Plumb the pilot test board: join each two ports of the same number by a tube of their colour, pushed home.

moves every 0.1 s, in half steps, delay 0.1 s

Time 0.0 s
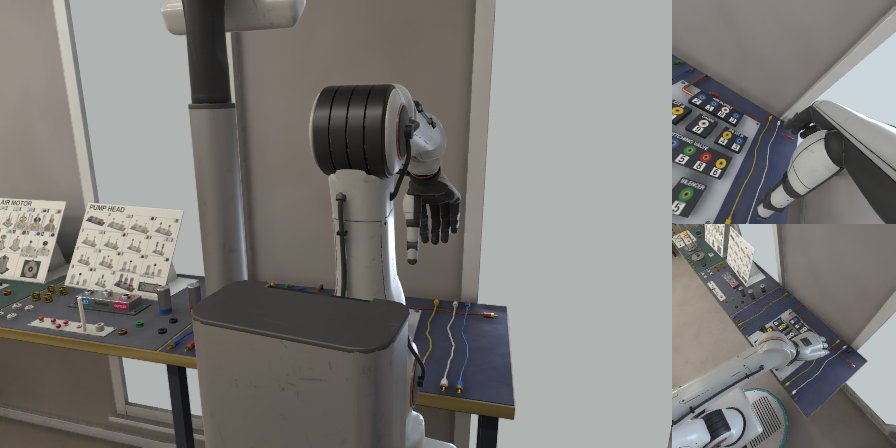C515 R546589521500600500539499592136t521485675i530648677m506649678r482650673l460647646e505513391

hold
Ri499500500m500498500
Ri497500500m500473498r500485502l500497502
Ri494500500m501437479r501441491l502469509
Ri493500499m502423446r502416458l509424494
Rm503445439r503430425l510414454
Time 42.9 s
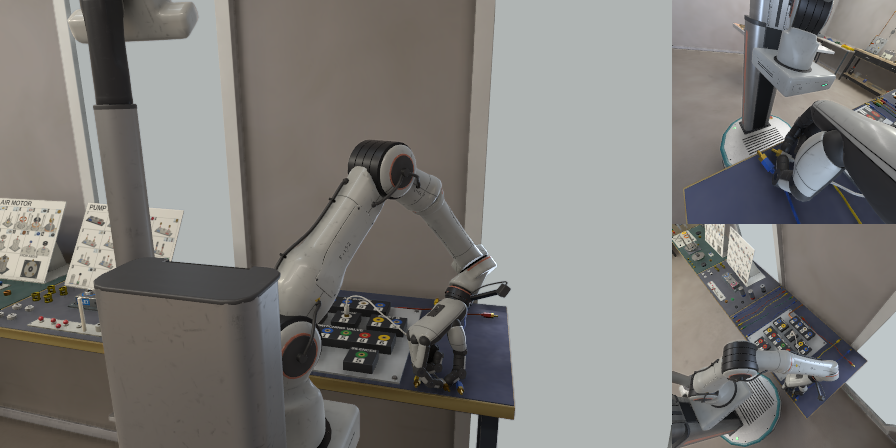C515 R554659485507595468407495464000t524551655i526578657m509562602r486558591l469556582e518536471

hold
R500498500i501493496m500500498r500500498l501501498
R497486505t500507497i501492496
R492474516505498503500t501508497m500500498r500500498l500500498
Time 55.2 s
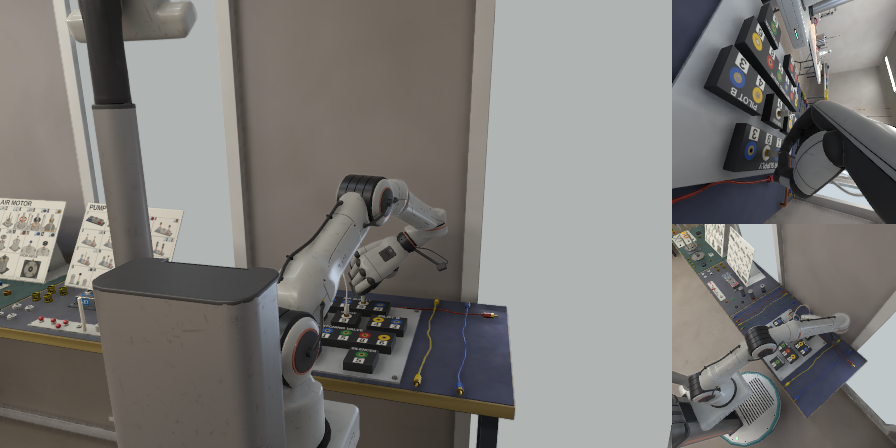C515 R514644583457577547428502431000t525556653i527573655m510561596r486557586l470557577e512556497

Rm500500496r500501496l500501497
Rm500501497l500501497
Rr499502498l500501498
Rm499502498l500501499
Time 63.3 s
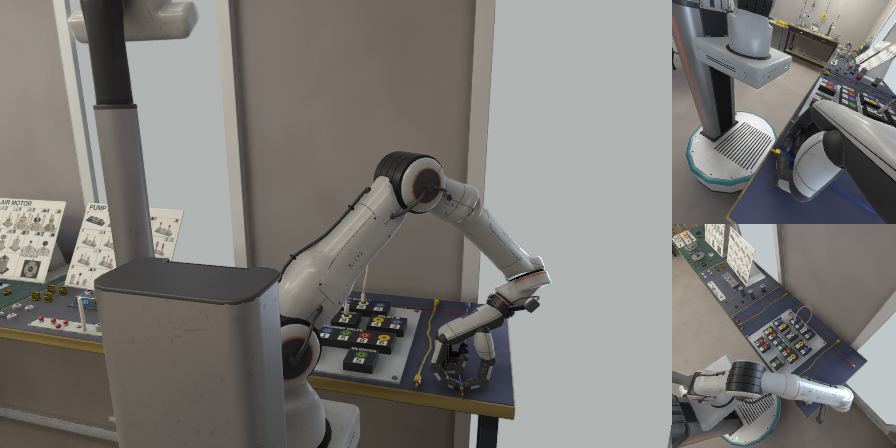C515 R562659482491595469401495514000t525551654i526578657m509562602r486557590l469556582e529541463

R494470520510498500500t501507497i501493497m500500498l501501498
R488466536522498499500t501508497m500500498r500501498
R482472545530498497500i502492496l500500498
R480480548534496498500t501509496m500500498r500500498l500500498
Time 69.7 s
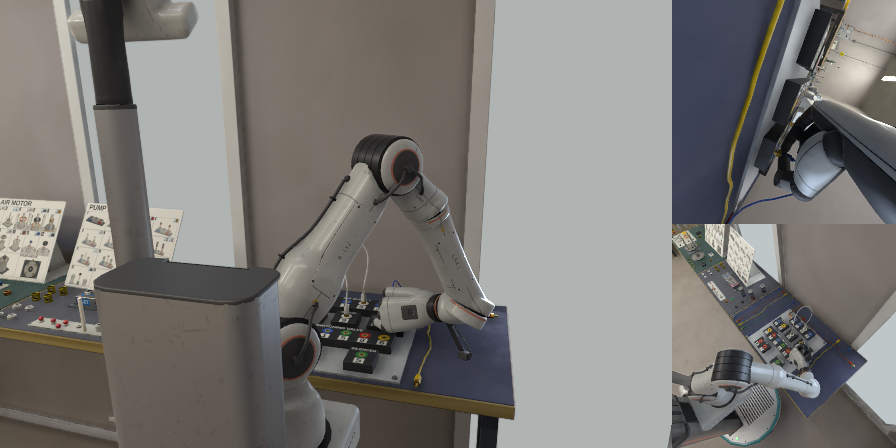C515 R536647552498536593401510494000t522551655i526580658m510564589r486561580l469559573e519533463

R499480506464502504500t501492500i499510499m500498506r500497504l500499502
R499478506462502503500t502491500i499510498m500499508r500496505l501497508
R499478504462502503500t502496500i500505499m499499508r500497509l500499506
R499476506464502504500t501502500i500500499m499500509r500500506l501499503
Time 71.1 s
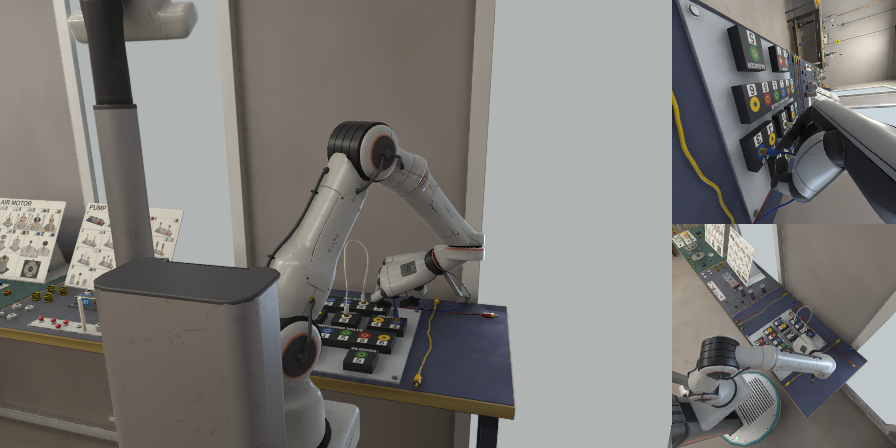C515 R536641554496576564400500494007t524546655i525588657m509561605r486557594l470556583e509527464

R495496497i501494500l500500501
Rt500504500i501494500
Rt500503500i500494500
R500502498t500503500i500494500
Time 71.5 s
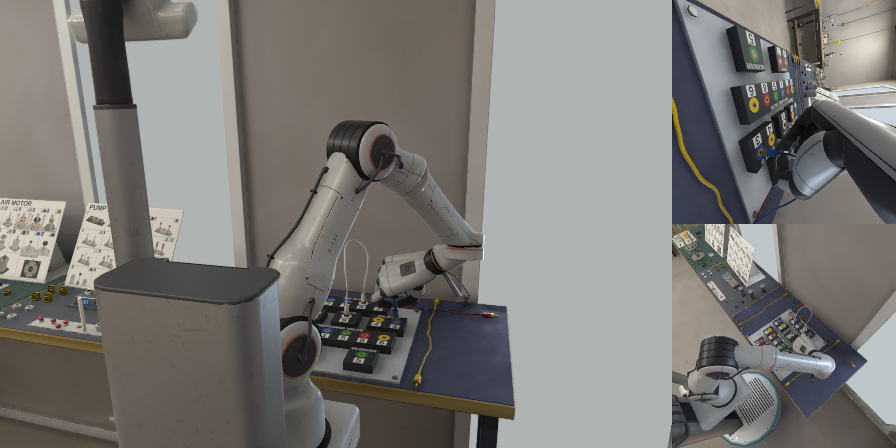C515 R535641554496576564400500494000t525551655i526582657m509562605r486557594l470556585e509527464

R500506498t500503499i501494499
R499508496t500504499i501494499
R499506496t500504500i501494499
R501506496t500504500
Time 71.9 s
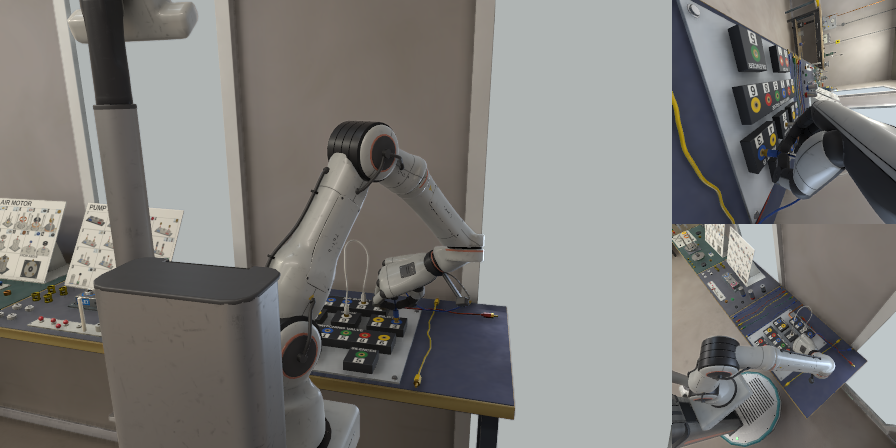C515 R535642553496576564400500494000t524554654i527576657m509562605r486557594l469556585e509527464

R501510496t500504500i500499500
R499514496t502512494i502488493m500500499r500500498l501500498
R497520497t504523486i505476484m500500496r500500496l501500496
R498522499t506532478i507468476m500500495r500500496
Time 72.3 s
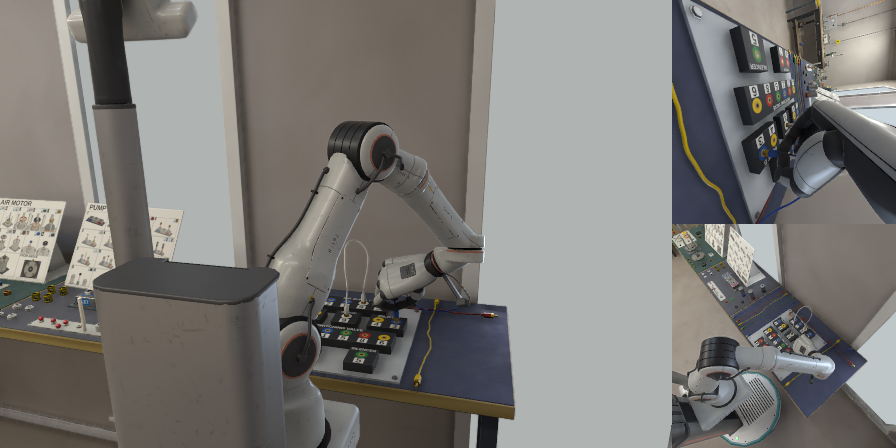C515 R535642553496576565400500494000t524557655i526575657m509562605r486557594l470556584e509527464

R498524499t506531479m500500495r500500496l501501496
R498528500t506530480i507470478m500500495r500500496l501501496
R496532501m500500496r500500496
Rm500500496r500501496l500501497
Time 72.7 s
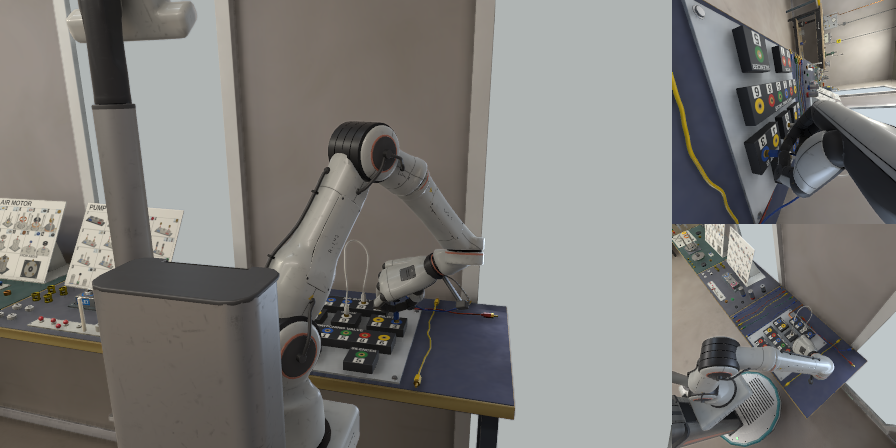C515 R536644553497576565400500494000t525558653i527574655m509562598r486557588l470557579e510528465

Rm500500496r500501496l500501497
Rm500500496r500501496l500501497
Rm500500496r499501496l500501497
Rt506529481i507471479
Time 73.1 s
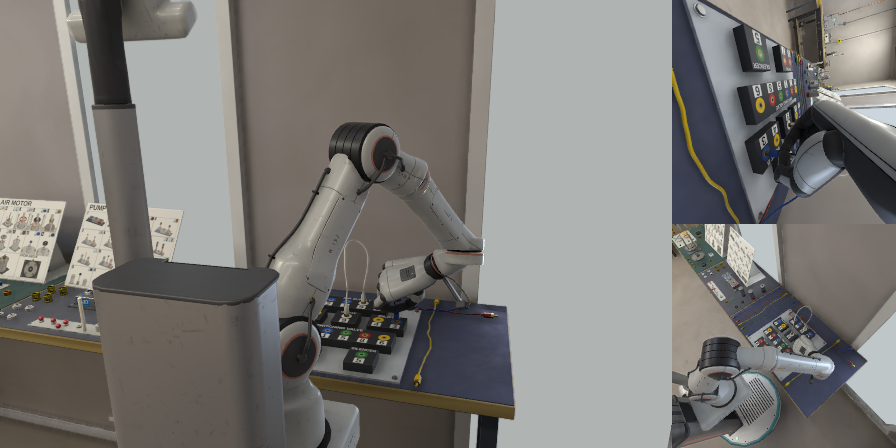C515 R535644553497576564400500494000t525558653i527574655m509562593r486558583l470558575e510528465

R496516499t503520488i504480487m500500502r500500502l501500501
R498508499t501501497i500500497m500500507r500499503l500499505
R498502499t500487502i498514501m500500512r500499507l501498509
R497494497t500485502i498517502r500499506l501498508
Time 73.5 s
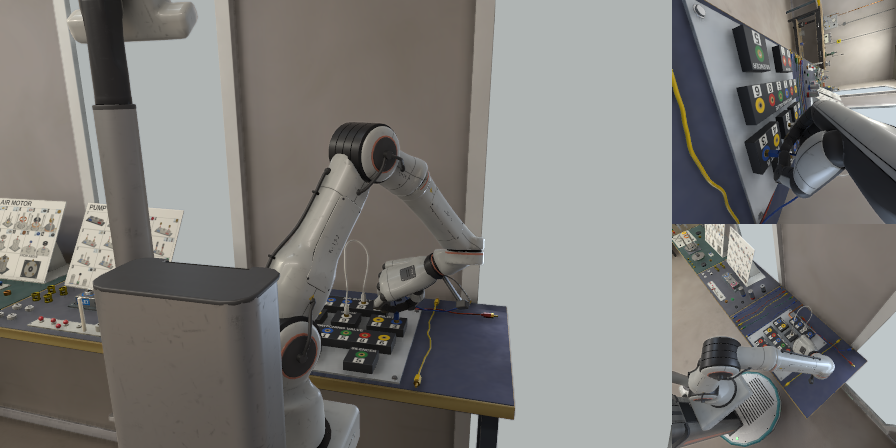C515 R536644553496577564400500494000t525557653i527574655m509562594r486558583l470558575e510528465

R499476488503504503500t500485503i497517503m499500507l501499505
R502456481504508507500t500492501i499506501r500500503l500500503
R504440481505518513500t500499500i499500500r500500503l500499502
R503430487506526517500t500502500i500497500r500500503
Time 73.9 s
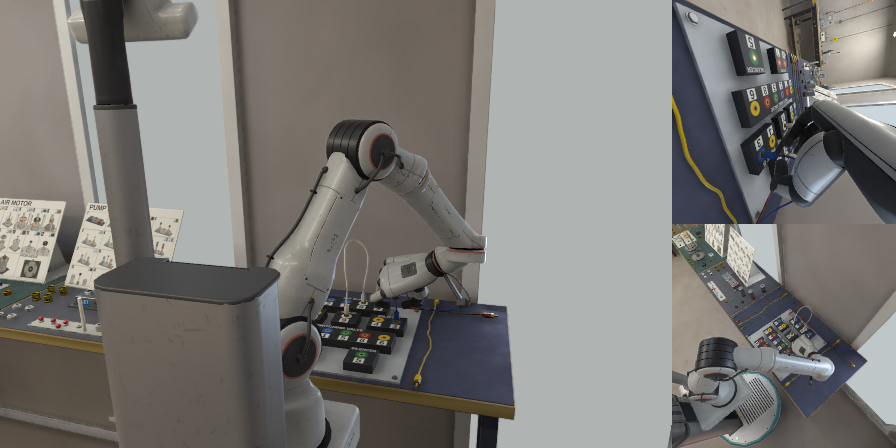C515 R536639551496576565400497497014t524541655i524592657m509561605r486557590l470556583e508526462

R503432493509530520500r500500503
R504438499509530520500
R505444503509530520500t500501500
R506448507509530520500
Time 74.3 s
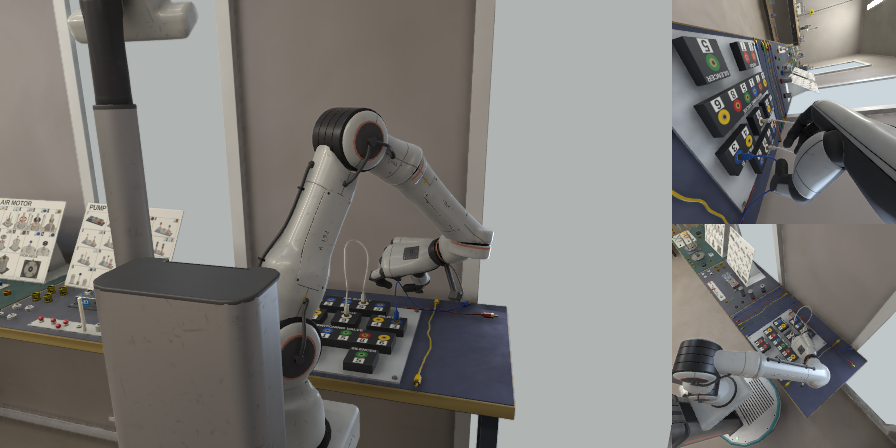C515 R537625550500572569403483518011t524543655i524590657m509561605r486557594l470555585e502521454

R508452508508532519500
R510458508508534519500
R511460510510534518500
R511464512510534516500
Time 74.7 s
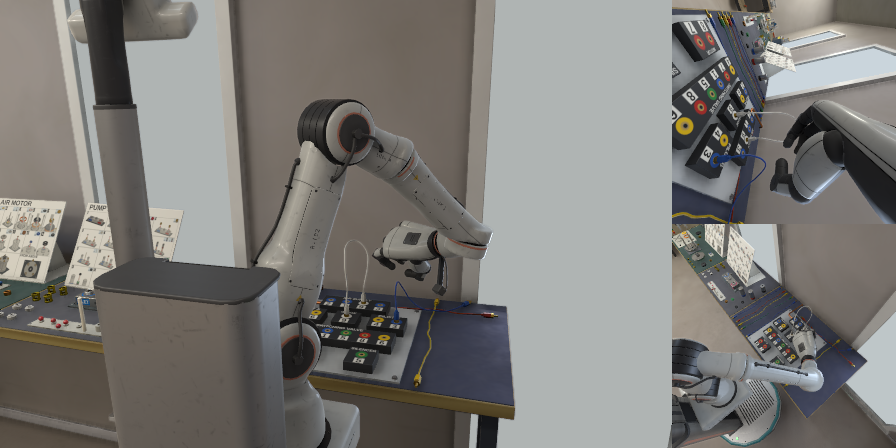C515 R539615552507569572413468539011t524544655i524590657m509561605r486557594l470555585e497517448

R513468513508532517500
R515472513508532517500
R520476514508534517500
R520482514508534515500
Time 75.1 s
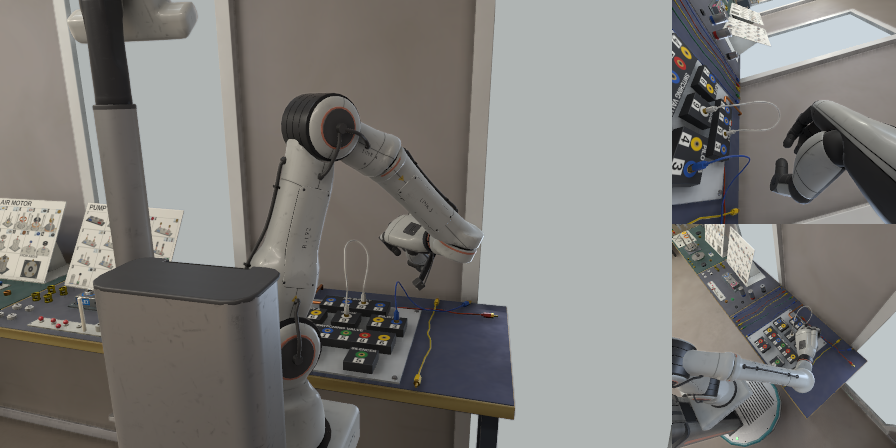C515 R543607555517566573430455556011t524544655i524590657m509561605r486557594l470555585e491515444

R520486516508534515500
R523488517508534515500
R525492517508534515500
R527496518508534515500
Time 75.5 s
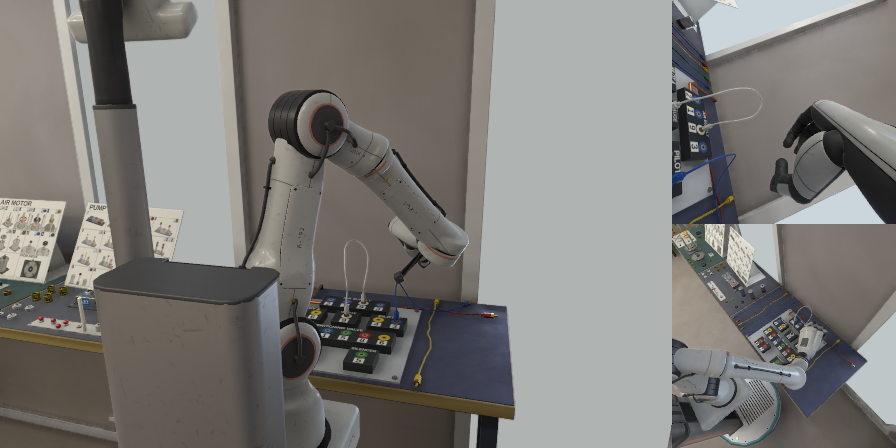C515 R548604558527565571453445569011t524544655i524590657m509561605r486557594l470555585e487514442

R529498520506534515500
R530500522506534515500
R532504521508534515500
R532508521508534515500
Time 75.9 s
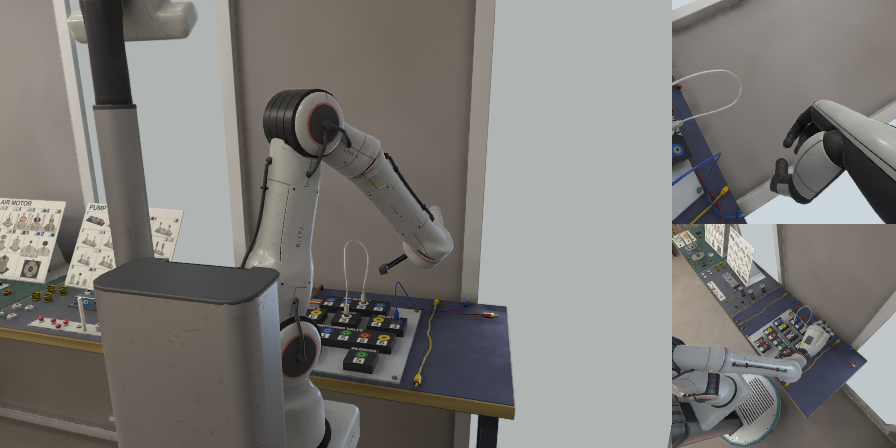C515 R555604563536566566479437575011t524544655i524590657m509561605r486557594l470555585e485514443

R534510523506534515500
R534510523506534517500
R535512525506534517500
R534514523506532517500
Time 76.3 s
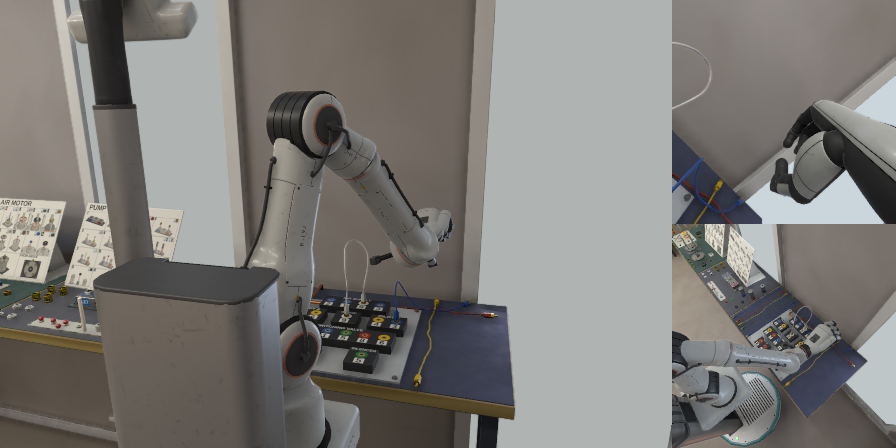C515 R563606567543569559507433574011t524544655i524590657m509561605r486557594l470555585e486514447

R534514523504532518500
R534514523504534518500
R532514523507532519500
R530516522507532519500
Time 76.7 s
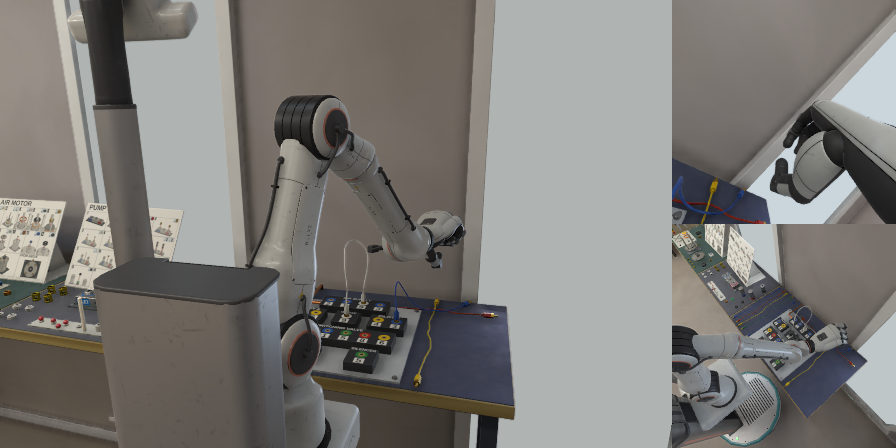C515 R571610572545573551534433566011t524544655i524590657m509561605r486557594l470555585e488516453

R529518520507532519500
R527520520507532519500
R527518518507532519500
R525520517507532519500
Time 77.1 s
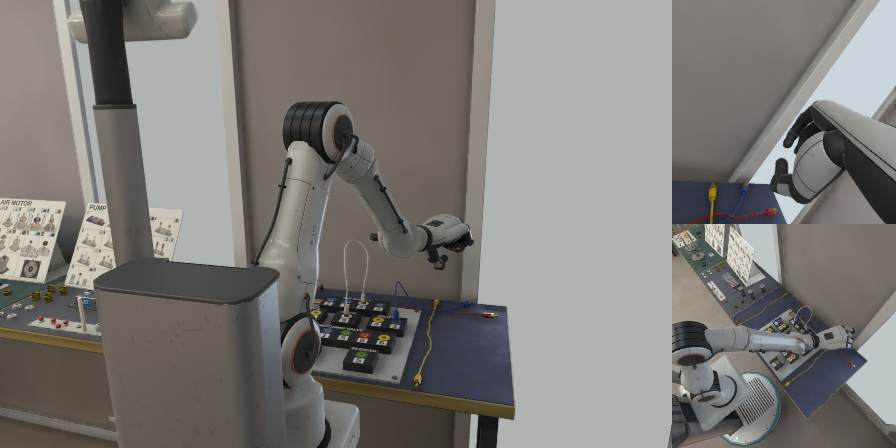C515 R578614576544578544559438552011t524544655i524590657m509561605r486557594l470555585e490519460

R524522513507532519500
R521522511506532517500
R519522512506532517500
R517526510507532519500
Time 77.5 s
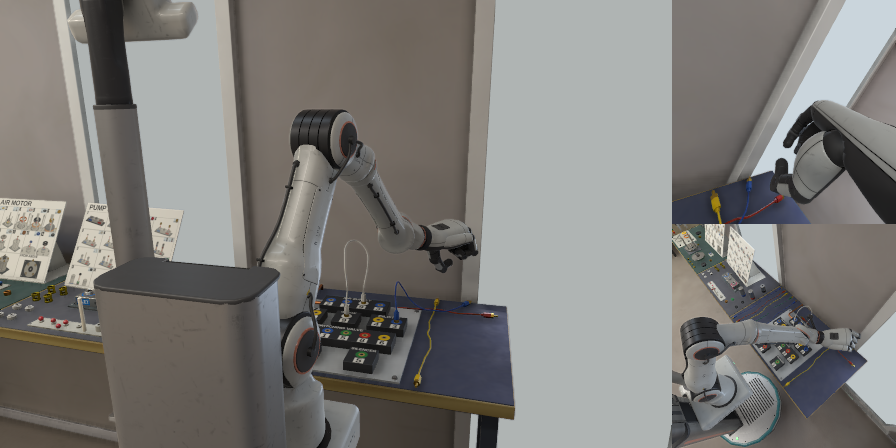C515 R583619578541582539578446532011t524544655i524590657m509561605r486557594l470555585e492522468

R516528508507532519500
R514528505506532517500
R513528503504532518500
R513530503505532519500
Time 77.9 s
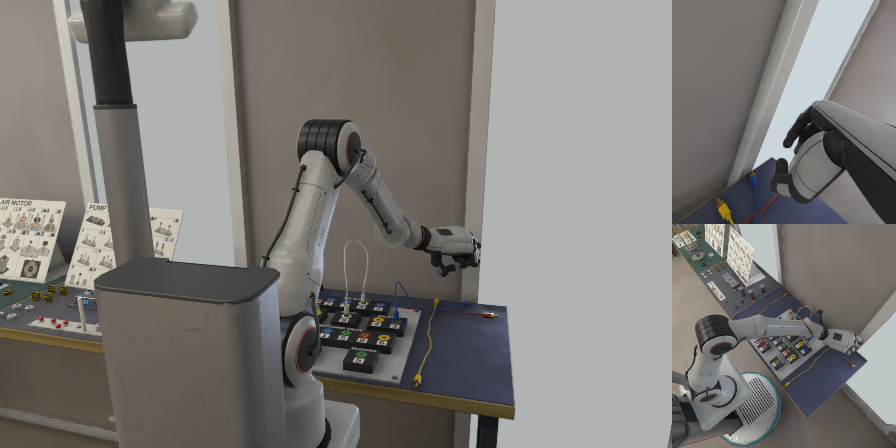C515 R587626580537586534590458509011t524544655i524590657m509561605r486557594l470555585e494527475

R511532502505532519500
R508534500505532519500
R508536500505532519500
R508538498505532519500
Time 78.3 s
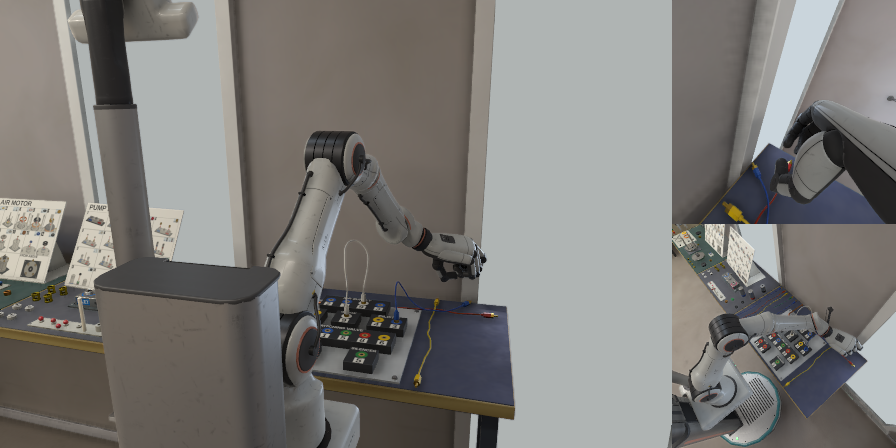C515 R589633581531590530595472485011t524544655i524590657m509561605r486557594l470555585e497533483

R507540496505530521500
R505542497505528521500
R505544497504526518500
R503542497503520514500
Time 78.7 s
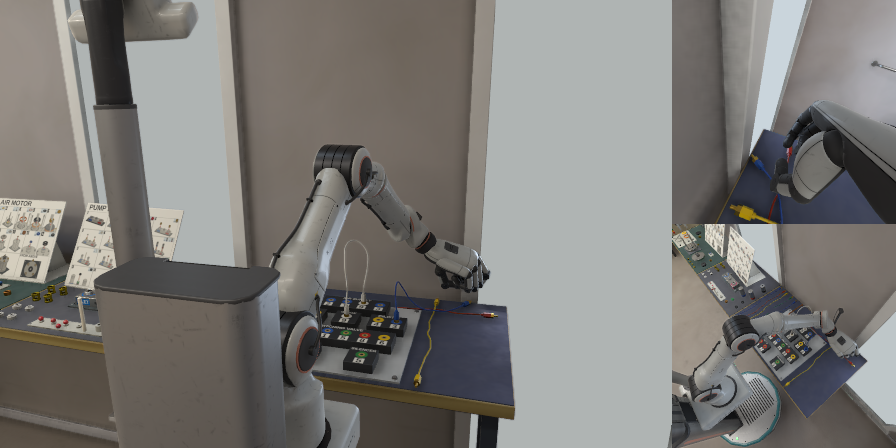C515 R590643580523593527592488462011t524544655i524590657m509561605r486557594l470555585e501540489

R501524498502510508500
R501506496
hold
R500498498500500500500
